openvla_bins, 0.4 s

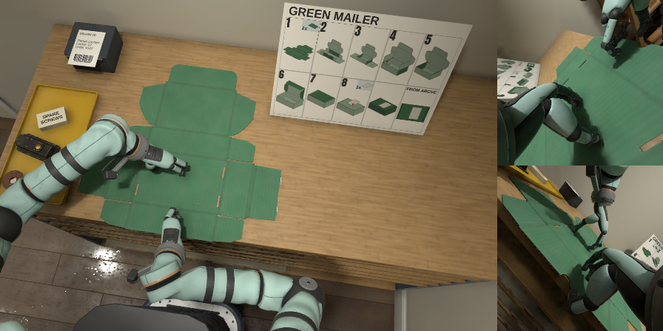R -181 158 946, -1 14 99, 1 -99 14, 25, tips 13 13 90, 13 66 91, 5 36 63. L -211 14 990, -2 34 94, -100 -8 1, 60, tips 13 -3 105, 18 -75 105, 3 -75 105. Base. Camera 950, 0 -35 -94

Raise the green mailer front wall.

128 126 132 128 128 128 81 128 128 128 128 128 128 128 128 128 128 130 133 128 128 128 191 128 128 128 128 128 128 128 128 128 128 128 128
